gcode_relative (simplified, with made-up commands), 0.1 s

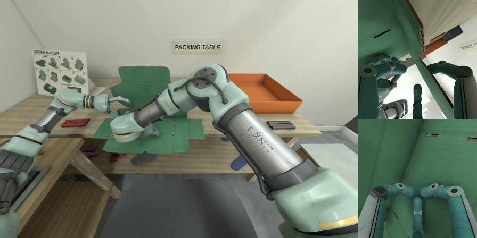R 540 145 14, 72 -11 -69, -68 11 -72, 14, tips 0 -16 133, 12 8 132, -13 8 132. L 598 248 100, 28 -90 -34, 96 29 3, 46, tips 0 29 135, 28 -16 133, -28 -15 133. Base. Head 0 42. Camera 106 2 457, 74 0 -67, 0 -100 0

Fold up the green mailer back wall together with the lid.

T1 G91 G1 X0.0 Y0.0 Z0.0 A0.0 B0.0 C0.0 S22.4
T2 G91 G1 X10.8 Y-1.6 Z-0.7 A-1.4 B5.3 C2.4 S47.2
T2 M100 (thumb) 0.0 1.3 0.2
